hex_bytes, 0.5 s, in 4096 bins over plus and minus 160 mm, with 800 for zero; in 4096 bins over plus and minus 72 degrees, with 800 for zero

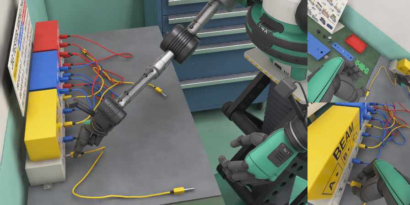R -257 890 893, -49 81 -32, -14 29 95, 2, tips 16 34 124, 17 57 126, 6 45 63, -10 43 56, -22 41 51. L 134 620 608, -48 57 67, 55 -40 73, 25, tips 15 -26 124, 21 -67 126, 4 -67 125, -12 -68 122, -27 -69 109. Base. Camera 939, -2 62 78, 100 3 0

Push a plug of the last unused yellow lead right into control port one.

8477FD838800800800FFF800800800800800800800800800800800800800800800800800800800800800BB98008008008008008008008008008008008008008008007FC802800
